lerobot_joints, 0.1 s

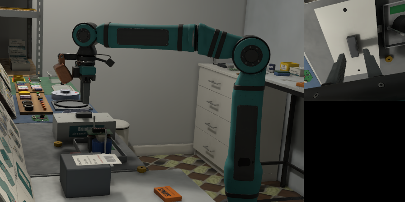R joints 20 -4 96 0 88 -27, 583 -185 134, 0 0 -100, -13 99 0, 36. Base. Camera 708 1407 465, -22 -95 -20, -98 21 6
{"j1.pos": 19.6, "j2.pos": -4.3, "j3.pos": 96.3, "j4.pos": 0.3, "j5.pos": 87.7, "j6.pos": -27.2, "grip.pos": 32, "forward.pos": 0.0, "left.pos": 0.0, "turn_left.pos": 0.0}

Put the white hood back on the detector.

{"j1.pos": 19.8, "j2.pos": -4.2, "j3.pos": 96.8, "j4.pos": -0.1, "j5.pos": 87.0, "j6.pos": -26.4, "grip.pos": 32, "forward.pos": 0.0, "left.pos": 0.0, "turn_left.pos": 0.0}
